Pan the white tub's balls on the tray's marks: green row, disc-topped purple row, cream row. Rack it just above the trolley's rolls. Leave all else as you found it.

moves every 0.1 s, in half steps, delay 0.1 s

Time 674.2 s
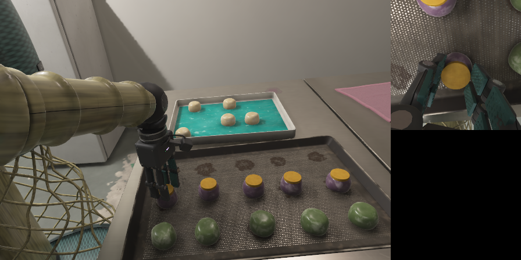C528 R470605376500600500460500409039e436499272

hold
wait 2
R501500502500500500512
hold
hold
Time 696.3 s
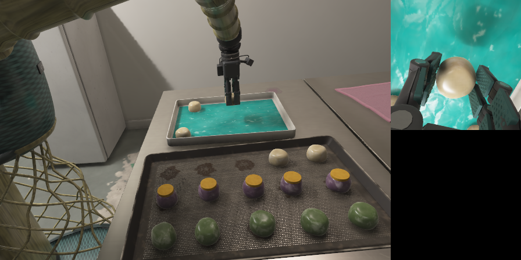C528 R525595476501600501497501400052e494483373

R501500390
R501502390
R502502392
R502502392
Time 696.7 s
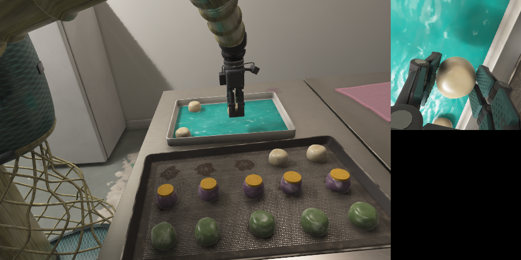C528 R525595452500600501497501400052e490481351

R502504392
R502506392
R502506392
R500506393
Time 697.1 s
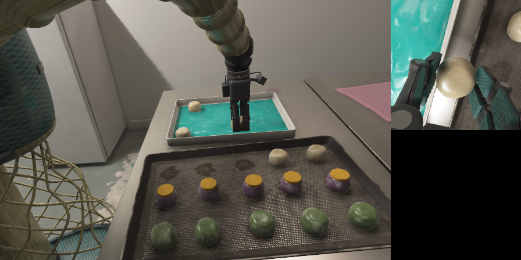C528 R526596428500600501497501400052e483482330

R499512396
R501536412
R501560435
R502566467
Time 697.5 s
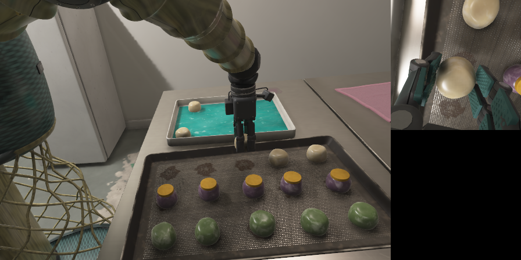C528 R525602408500600501497501400052e477486316

R501558491
R501540502
R501526502
R501512502
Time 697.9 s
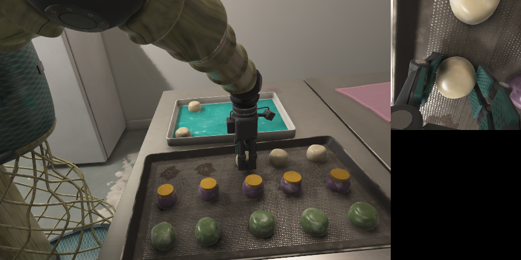C528 R525612407500600500497500400052e478489317

hold
hold
hold
R501500502500500500512
hold
